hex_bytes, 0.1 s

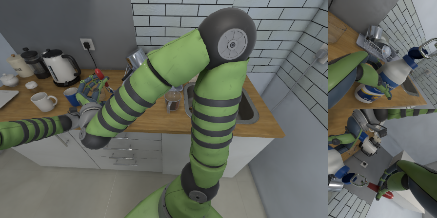R -240 314 456, 22 -15 96, -97 5 23, 18, tips 15 24 146, 23 56 144, 6 57 145. L -227 532 485, 97 24 1, 1 0 -100, 49, tips 15 -5 147, 23 -68 144, 6 -70 144. Camera 1483, 0 73 69, 100 0 0

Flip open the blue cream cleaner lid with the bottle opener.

7FE7FC863800800800F97800800800800800800800800800800800800800800800B52800800800800800800800800800
